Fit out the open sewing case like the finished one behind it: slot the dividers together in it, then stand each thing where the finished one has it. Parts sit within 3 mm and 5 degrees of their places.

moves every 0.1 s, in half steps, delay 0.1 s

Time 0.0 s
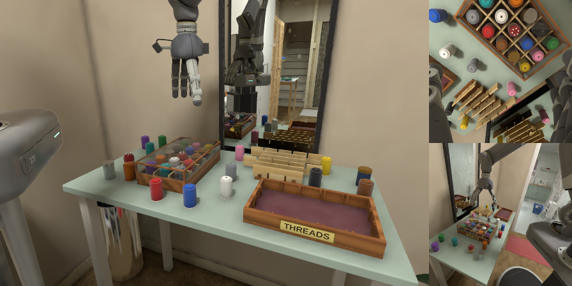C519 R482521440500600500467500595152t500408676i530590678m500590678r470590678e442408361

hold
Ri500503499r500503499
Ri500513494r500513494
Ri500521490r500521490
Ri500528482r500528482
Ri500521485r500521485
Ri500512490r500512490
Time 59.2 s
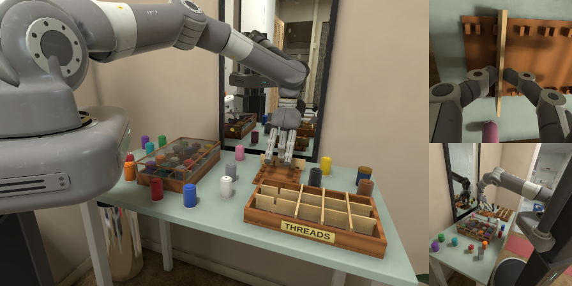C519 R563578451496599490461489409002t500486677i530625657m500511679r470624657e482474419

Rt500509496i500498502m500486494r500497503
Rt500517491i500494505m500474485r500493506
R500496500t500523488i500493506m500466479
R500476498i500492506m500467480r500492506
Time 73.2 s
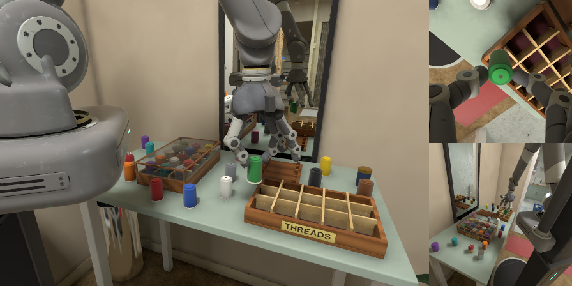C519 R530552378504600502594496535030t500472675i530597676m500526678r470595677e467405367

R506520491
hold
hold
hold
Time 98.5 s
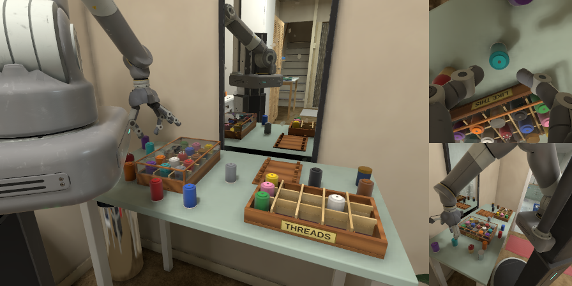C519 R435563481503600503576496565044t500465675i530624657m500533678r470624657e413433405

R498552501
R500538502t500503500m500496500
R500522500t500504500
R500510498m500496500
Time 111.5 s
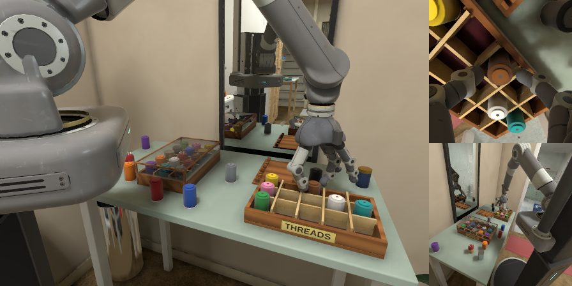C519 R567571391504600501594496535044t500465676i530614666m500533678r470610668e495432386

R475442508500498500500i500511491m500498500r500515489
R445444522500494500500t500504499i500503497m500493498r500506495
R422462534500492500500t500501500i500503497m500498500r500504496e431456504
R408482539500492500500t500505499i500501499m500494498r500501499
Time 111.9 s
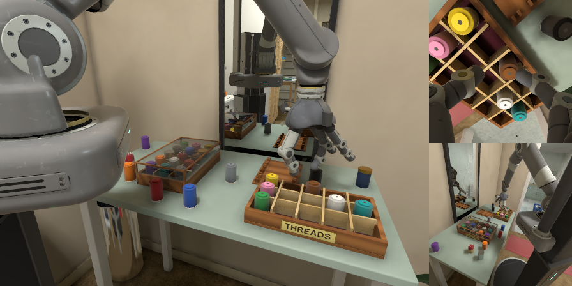C519 R556560395505600501592495538039t500466675i530620661m500529677r470621661e483422384

R404498540500492502500t500500501i500505496m500503501r500505496
R402504540500492502500
R403504542500492502500i500504496
R403502542500490502500
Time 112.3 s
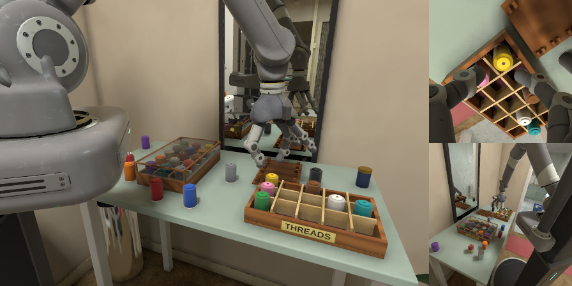C519 R535560404504600502590495544041t500467676i530624658m500531678r470624657e470416385

R401502542500490502500i500501499
R402502540500492500500
R402502540500492500500
R404502540500492502500e443492506
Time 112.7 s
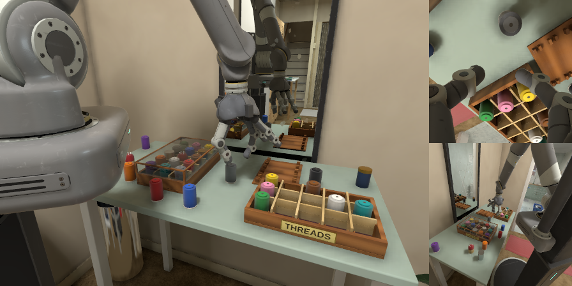C519 R513561413505600502586495550042t500466676i530625657m500531678r470625657e458412385

R406502541500492502500
R403502542500492500500
R401504542500490500500
R402504540500490502500
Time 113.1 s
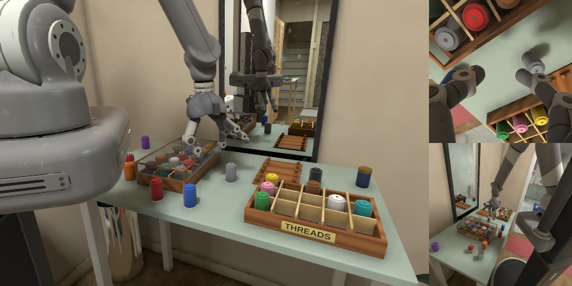C519 R491561422505600502583495556042t500466676i530625657m500531678r470625657e445411385

R404502540500492502500
R403502542502492500500
R403502542502492500500
R404502540500492502500
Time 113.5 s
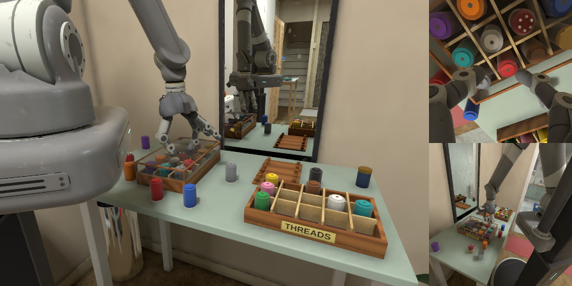C519 R467562433504600502579495561042t500466676i530625657m500531678r470625657e434411386

R404502540500490502500
R402502540500490500500
R401502542502492500500
R404502540501492502500e476506504
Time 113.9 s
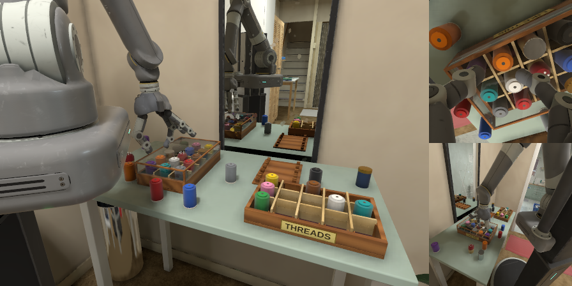C519 R448562441504600503575495566042t500466676i530625657m500531678r470625657e423413386

R406502539500492502500e494506507
R410502540500492500500e492508508
R417502535502492500500e487510509
R436500525501494502500e490508508
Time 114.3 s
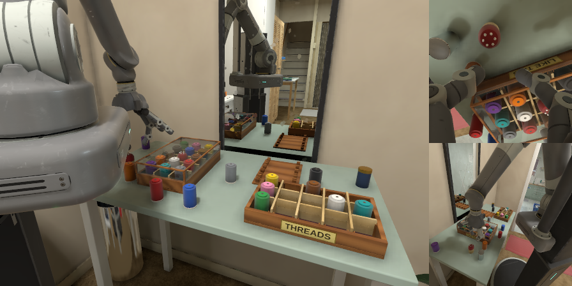C519 R428563449504600503571495570042t500466676i530625657m500531678r470625657e420415388

R461500515500496502500e496506507
R484500506
hold
R500500500
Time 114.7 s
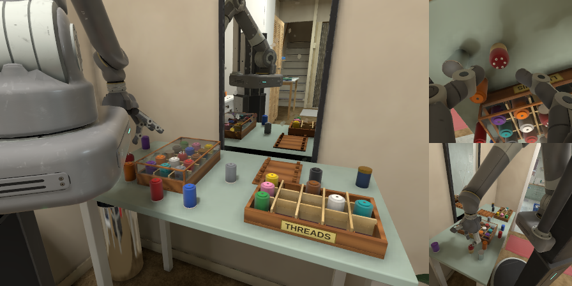C519 R423563451503600503570496571042t500466676i530625657m500531678r470625657e419415389

hold
R500508500
R502532499
R502548499
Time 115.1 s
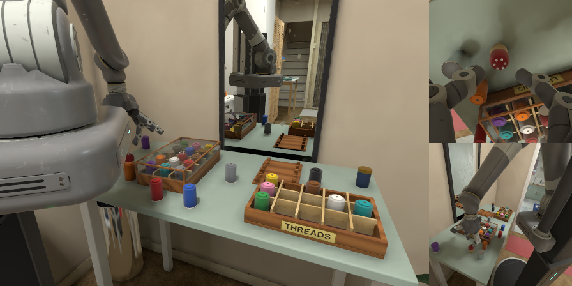C519 R423566451503600503570496571042t500466676i530625657m500531678r470625657e419417391

R502548500
R500534500t500507500m500494500
R500518498t500502500m500498500r500499501
R500506498t500509498i500496503m500487497r500496503
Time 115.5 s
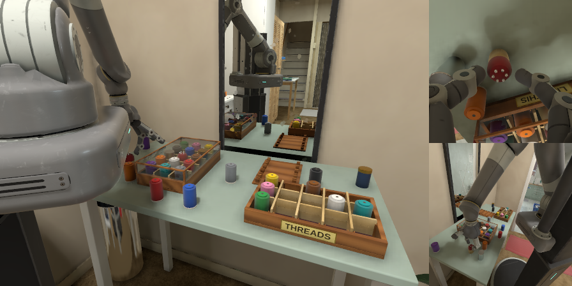C519 R423574451503600502570496571035t500470676i530625657m500528678r470625657e418421396

R500502500t500505500i500499500m500496500r500499500
Rt500505500i500501499m500496500
Rt500504499i500501499m500495499r500501499
Ri500498502r500499502
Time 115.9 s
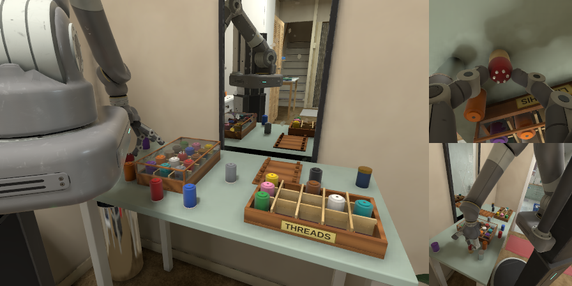C519 R423574451503600503570496571029t500473676i530624657m500525678r470623657e418421396

R500488500t500505499i500496504m500492498r500498502
R500460500t500505499i500496504r500495504
R503430497i500495504r500495504
R513410491i500496503r500496503
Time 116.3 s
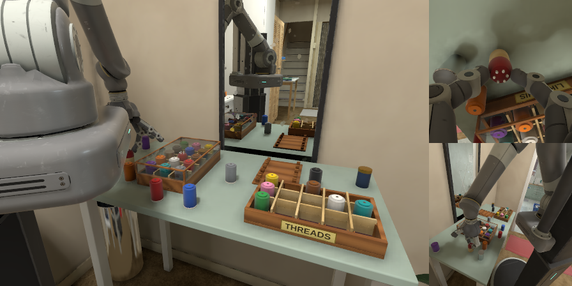C519 R423566451503600503570496571027t500473676i530620661m500524678r470619661e419417391

R533410483500502500500e541448436
R559432469500506500500i500499501r500498502
R580458458498508500500
R590482452498508500500
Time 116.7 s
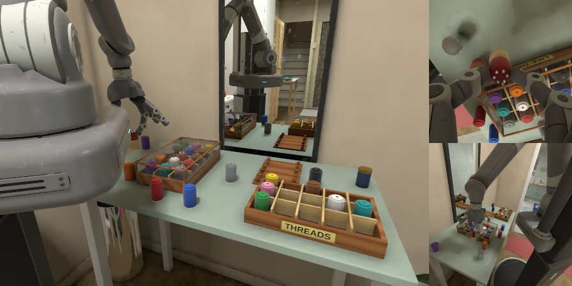C519 R435551445503600503572496569027t500473676i530617663m500524678r470617663e428407378

R594496451500508500500i500499501m500493498
R594502451500510500500
R595502449498510500500r500499500
R595500449498508500500i500500499
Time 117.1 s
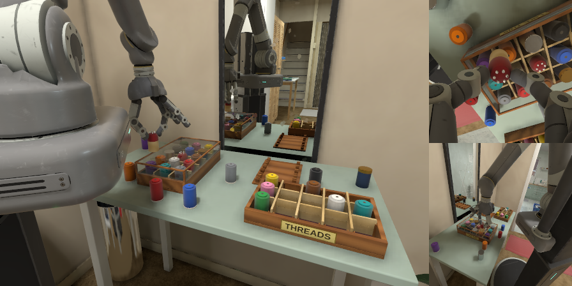C519 R456550434503600503577496564027t500473676i530617664m500523678r470616664e437404373

R594500451499508498500
R594500451500508498500
R593500449500508500500i500500501
R595500449498510500500
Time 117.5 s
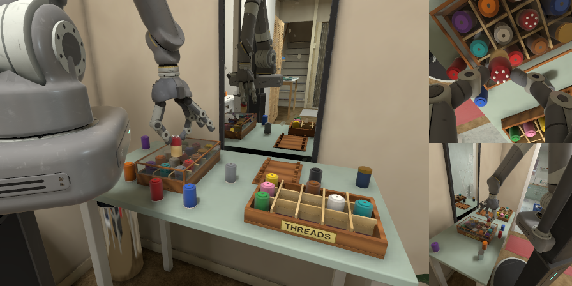C519 R477550423503600503581496559027t500473676i530617663m500523678r470616664e445402369

R594500451499510498500
R592502451500508498500i500502498
R593502449500508500500
R595500449498510500500
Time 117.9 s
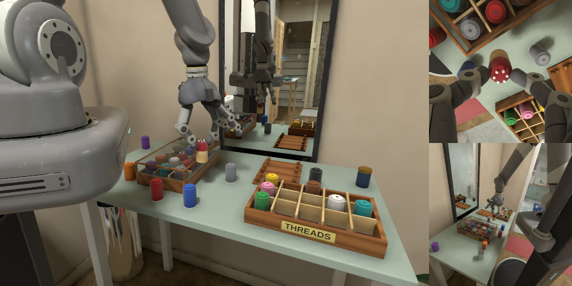C519 R497551412503600503584496553027t500473676i530616665m500523678r470616664e453403368

R594500451499510498500
R594500451500508498500e535510507
R595500449500508500500
R594500451498508500500
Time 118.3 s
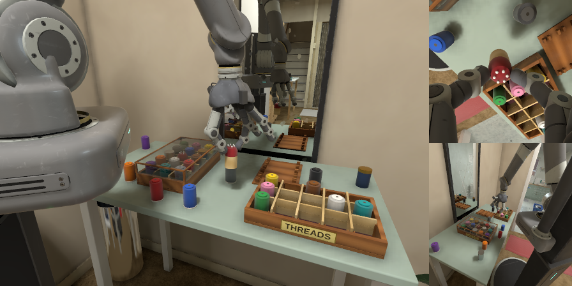C519 R519551401503600502588496548027t500473676i530615665m500523678r470616664e462405369

R594500451499508498500
R593500449500508498500
R593500449500510498500
R594500451500510500500
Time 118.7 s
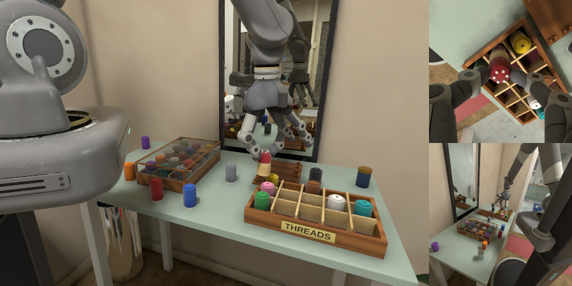C519 R539551389504600502591496542027t500473676i530615665m500523678r470616664e473409369

R592502453500508500500
R590502452500508498500
R576506459499508498500
R547518475
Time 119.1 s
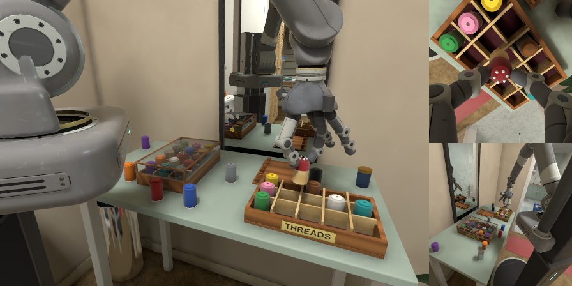C519 R559552379503600501593496536027t500473676i530615665m500523678r470616664e485414369

R523526489
hold
R500502498
hold
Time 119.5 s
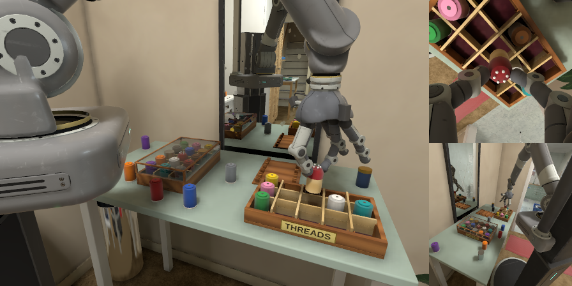C519 R562555378504600501593496536027t500473676i530615665m500523678r470616664e489417369

hold
R500522500
R499546498
R499562498
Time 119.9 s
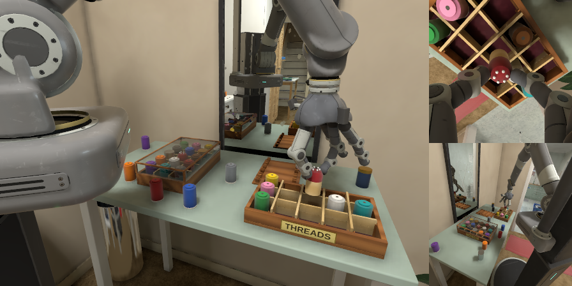C519 R562560378504600501593496535027t500473676i530615665m500523678r470616664e491419370

R500562500
R500550500
R500534500t500504499i500503497m500495499
R500518500t500501500i500501499m500498500
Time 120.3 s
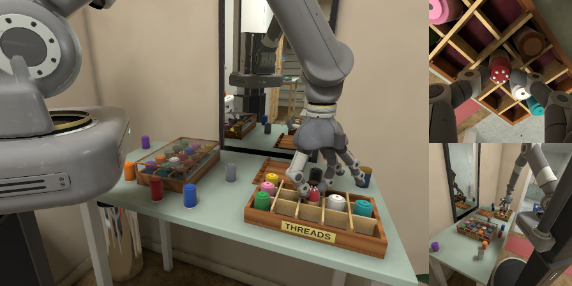C519 R562571378504600501593496536027t500473676i530615665m500523678r470616664e497425372

R500508498t500499500i500501500m500501500
Rt500498500m500502500
Rt500496500m500504500
Rt500495500i500501500m500504500
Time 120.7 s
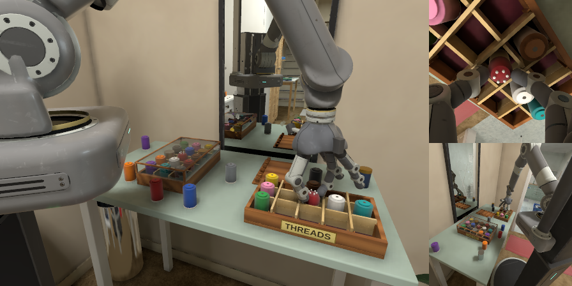C519 R562572377504600501593496536031t500472676i530615665m500526678r470616664e498425372

Rt500494500i500505496m500506500r500504497
Ri500507494r500506495
Rt500498500r500507495
R498494501i500508493r500506496
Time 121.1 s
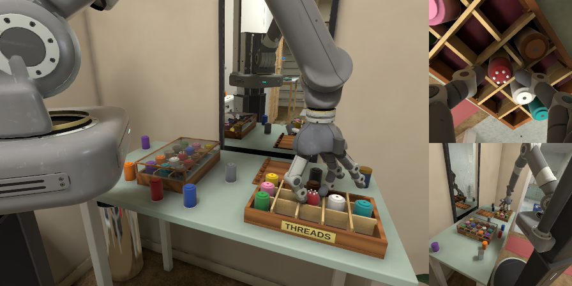C519 R562572377504600501593496536041t500466676i530617663m500531678r470621660e498425372

R494466507i500508493
R486440515500502500500t500499500m500502500r500501499e455466505
R462442538500508500500
R439460563500514500500r500502498
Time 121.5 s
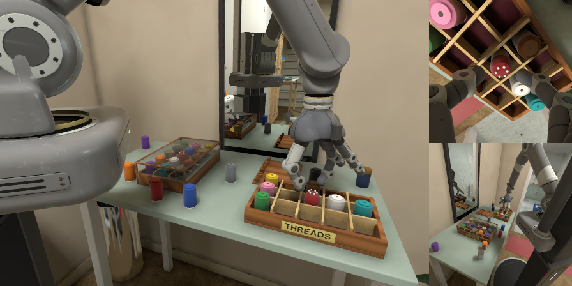C519 R557562382504600501594495533043t500466676i530623659m500533678r470622659e490419373

R428482575500518500500t500499500
R423500578500518502500r500504496
R423508580500516502500
R422506582500516500500
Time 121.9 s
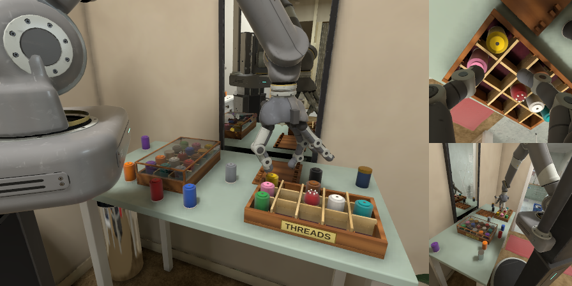C519 R541561399504600501598495520045t500465676i530623658m500533678r470622659e477416381

R421506579500516500500
R423506580500516500500r500504496
R425506578500516502500
R428506573501514502500e446508534
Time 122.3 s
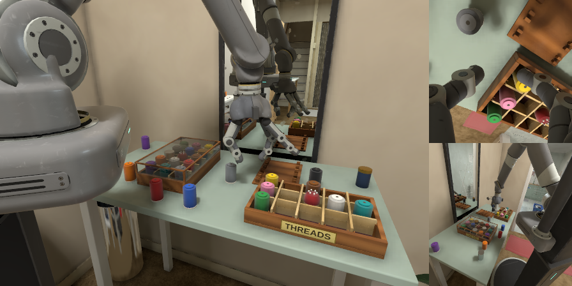C519 R522562419504600500600496506045t500465676i530623658m500533678r470622659e464417389

R443504556502510500500e454508526
R461502540500508500500e471506516
R483500520e488502507
hold
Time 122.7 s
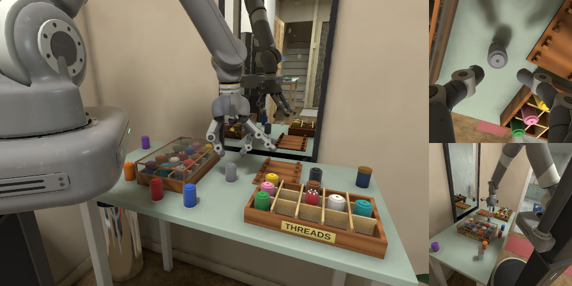C519 R515563426505600499600495501045t500465676i530623658m500533678r470622659e457418393

R500500500502500500500
R500500498
hold
hold
